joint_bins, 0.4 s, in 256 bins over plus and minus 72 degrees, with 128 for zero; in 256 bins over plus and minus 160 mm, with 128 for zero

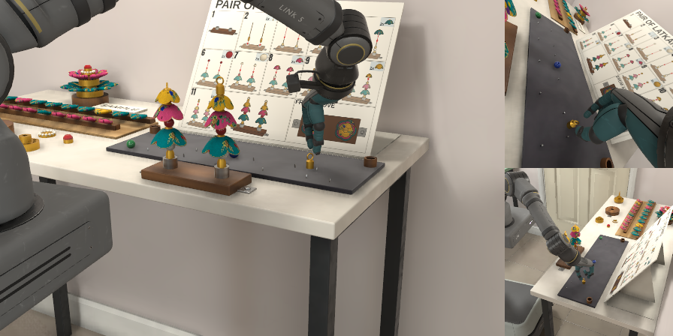R joints 31 57 -7 62 50 56 -95, 571 -234 48, 0 0 -100, 84 54 0, 10, tips 13 23 104, 13 56 105, 6 36 62. Torso joints 464. Camera -422 -512 344, 89 35 -31, 36 -93 0

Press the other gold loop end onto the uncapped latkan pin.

128 129 129 131 129 125 126 32 128 128 128 128 128 128 128 128 128 128
